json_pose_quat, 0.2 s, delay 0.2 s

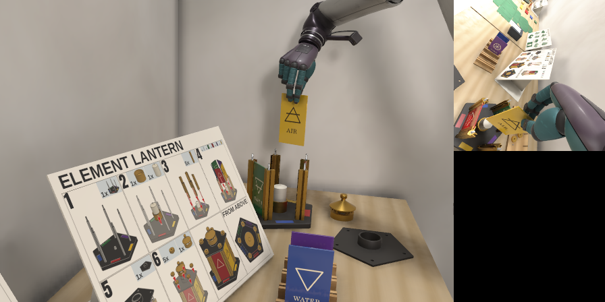R 490 -264 1109, 18 0 -98, 28 96 5, 0, tips 16 40 124, 23 54 125, 7 53 125, -10 42 56, -22 42 51. Base. Camera 432 821 1255, 20 -94 -26, -98 -21 3
{"arm": {"position": [0.490, -0.264, 1.109], "rotation": [0.087, 0.143, 0.986, 0.014], "gripper": 0.000, "thumb": [0.016, 0.040, 0.124], "index": [0.023, 0.054, 0.125], "middle": [0.007, 0.053, 0.125], "ring": [-0.010, 0.042, 0.056], "little": [-0.022, 0.042, 0.051]}, "base": [0.000, 0.000, 0.000]}

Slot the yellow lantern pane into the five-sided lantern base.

{"arm": {"position": [0.493, -0.292, 1.077], "rotation": [0.089, 0.153, 0.984, 0.010], "thumb": [0.016, 0.050, 0.121], "index": [0.023, 0.050, 0.123], "middle": [0.006, 0.048, 0.122], "ring": [-0.011, 0.042, 0.056]}}
